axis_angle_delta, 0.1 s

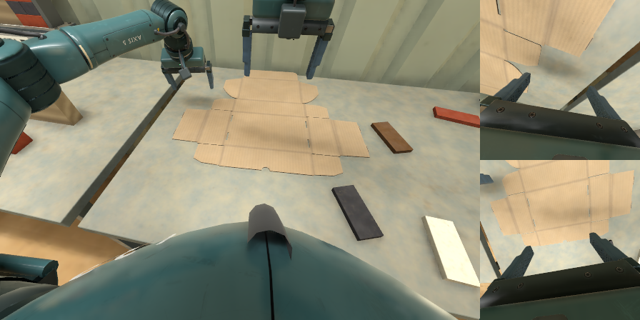R 479 -27 1078, 13 1 -99, 3 -100 -1, 110. L 666 222 925, 34 2 -94, -13 99 -2, 110. Base. Head 6 51. Camera 105 8 1257, 62 7 -78, 11 -99 0

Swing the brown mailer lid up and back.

right position: 1.4 -3.8 -4.2; rotation: 0.11 -0.98 0.19 6.4
left position: 0.0 0.0 -3.2; rotation: -0.32 -0.95 0.01 0.1
head: 0.0 -0.1
